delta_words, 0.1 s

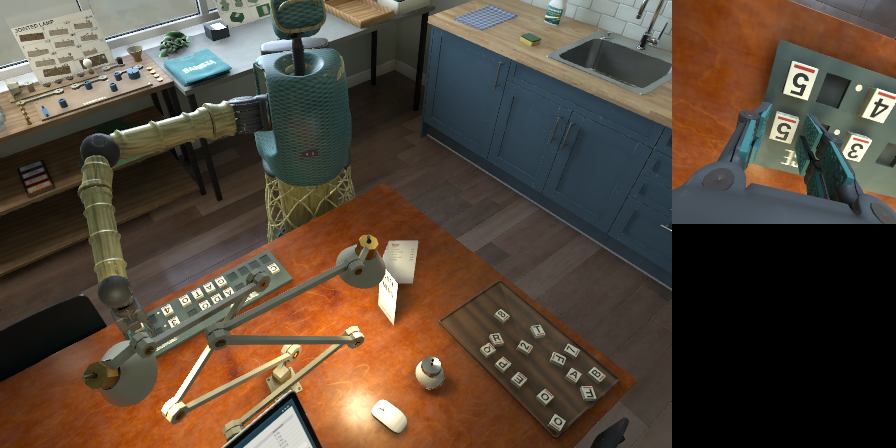R -647 1259 786, 0 100 0, 81 0 59, 43. Base. Camera 1301, -2 71 71, 100 3 0

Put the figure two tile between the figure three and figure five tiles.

R right 2 up 15 away 2 tipaway 0 B500500500
